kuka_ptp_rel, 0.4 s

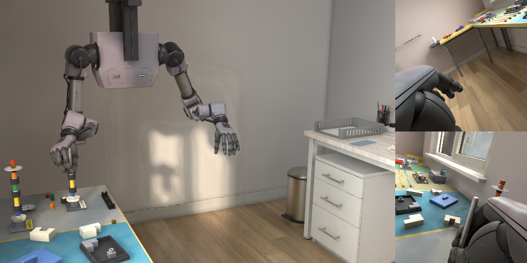R joints -3 7 116 -18 -63 57, 509 -351 899, 45 12 -89, 66 -71 24, 0, tips 19 42 123, 21 56 125, 5 58 123, -12 42 60, -27 39 54. L joints -23 27 130 20 -53 19, 405 305 861, 21 -17 -96, -97 4 -22, 96, tips 15 12 123, 26 -105 124, 5 -106 125, -16 -106 122, -40 -102 103. Torso joints 525. Base. Camera 2037 -574 1379, -88 41 -22, 42 91 0

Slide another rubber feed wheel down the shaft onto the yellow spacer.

R: PTP_REL {A1 1.86, A2 1.42, A3 1.79, A4 1.62, A5 -3.50, A6 -0.71}
R: GRIP(17.6)
R: SET_thumb({thumb_x -0.3, thumb_y -15.9, thumb_z 1.8})
R: SET_index({index_x 1.0, index_y 12.4, index_z 1.8})
R: SET_middle({middle_x 0.0, middle_y 13.0, middle_z 1.5})
R: SET_ring({ring_x 0.1, ring_y -1.5, ring_z 5.0})
R: SET_little({little_x 0.1, little_y -1.1, little_z 3.9})
L: PTP_REL {A1 0.62, A2 -0.87, A3 -0.19, A4 0.02, A5 -0.48, A6 -0.74}
